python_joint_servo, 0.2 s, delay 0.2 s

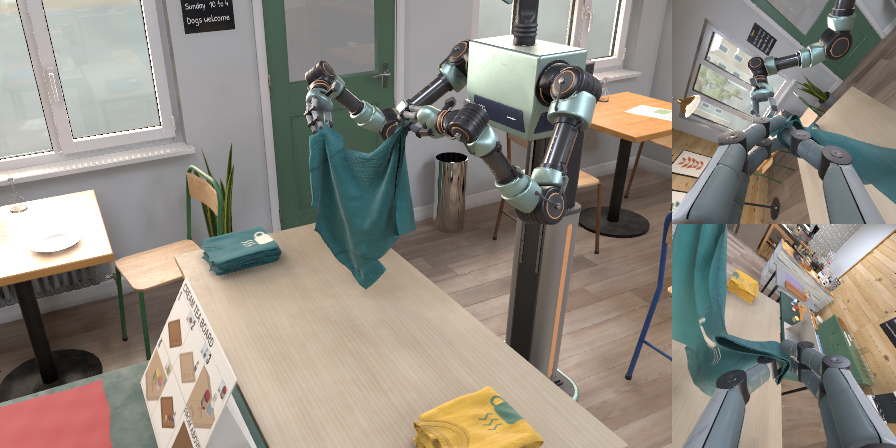R joints 43 16 91 71 -91 2, 642 -140 517, 38 82 -43, 75 0 66, 0, tips 0 -5 146, 12 4 147, -12 6 149. L joints 30 19 115 93 -86 -4, 495 82 567, 15 -97 -20, -53 9 -85, 0, tips 0 5 146, 12 -6 148, -12 -3 147. Torso joints 858. Base. Camera 1296 1444 1035, -36 -83 -43, -91 42 -4
right.servo_j([0.747, 0.278, 1.591, 1.237, -1.590, 0.040])
right.gripper.move(0.000)
right.move_thumb(0.000, -0.005, 0.146)
right.move_index(0.012, 0.004, 0.147)
right.move_middle(-0.012, 0.006, 0.149)
left.servo_j([0.521, 0.337, 2.013, 1.630, -1.505, -0.061])
left.gripper.move(0.000)
left.move_thumb(0.000, 0.005, 0.146)
left.move_index(0.012, -0.006, 0.148)
left.move_middle(-0.012, -0.003, 0.147)
torso.move(0.858)
base.move(0.000, 0.000, 0.000)

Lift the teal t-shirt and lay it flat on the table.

right.servo_j([0.733, 0.283, 1.597, 1.241, -1.583, 0.034])
right.move_thumb(0.000, 0.022, 0.130)
right.move_index(0.012, -0.014, 0.137)
right.move_middle(-0.012, -0.018, 0.136)
left.servo_j([0.541, 0.334, 2.003, 1.630, -1.525, -0.017])
left.move_thumb(0.000, -0.021, 0.130)
left.move_index(0.012, 0.017, 0.136)
left.move_middle(-0.012, 0.015, 0.136)
